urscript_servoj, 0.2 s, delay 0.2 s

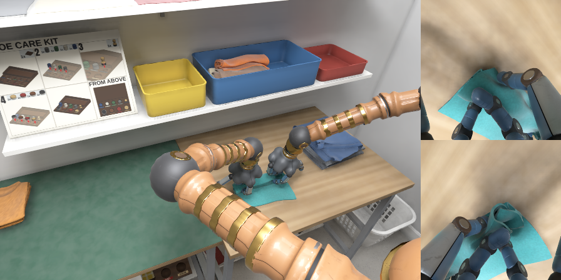R joints 22 92 -120 91 76 -52 -103, 762 -44 34, 26 7 -96, -97 2 -26, 15, tips 0 -15 182, 139 0 161, 0 19 183, 22 0 137. L joints 31 89 -116 93 73 -54 -112, 766 112 32, 25 -7 -96, 97 -2 26, 32, tips 0 29 181, 140 0 161, -1 -23 181, 23 0 138. Torso joints 341. Base. Camera 85 512 920, 72 -27 -64, -35 -94 1
servoj([0.3910, 1.6072, -2.0938, 1.5869, 1.3213, -0.8990, -1.7941]) # right
rq_move(235) # right
set_thumb([0.000, -0.015, 0.182]) # right
set_index([0.139, 0.000, 0.161]) # right
set_middle([0.000, 0.019, 0.183]) # right
set_ring([0.022, 0.000, 0.137]) # right
servoj([0.5471, 1.5488, -2.0267, 1.6192, 1.2795, -0.9407, -1.9612]) # left
rq_move(213) # left
set_thumb([0.000, 0.029, 0.181]) # left
set_index([0.140, 0.000, 0.161]) # left
set_middle([-0.001, -0.023, 0.181]) # left
set_ring([0.023, 0.000, 0.138]) # left
set_torso([0.341])
set_base([0.000, 0.000, 0.0000])

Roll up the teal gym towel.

servoj([0.3905, 1.6051, -2.0956, 1.5844, 1.3218, -0.8995, -1.7942]) # right
rq_move(255) # right
set_thumb([0.000, -0.010, 0.179]) # right
set_index([0.140, 0.000, 0.160]) # right
set_middle([0.000, 0.010, 0.179]) # right
set_ring([0.022, 0.000, 0.138]) # right
servoj([0.5466, 1.5483, -2.0268, 1.6182, 1.2794, -0.9403, -1.9617]) # left
rq_move(190) # left
set_thumb([0.000, 0.037, 0.180]) # left
set_middle([0.000, -0.032, 0.181]) # left
set_base([0.000, 0.000, 0.0001])
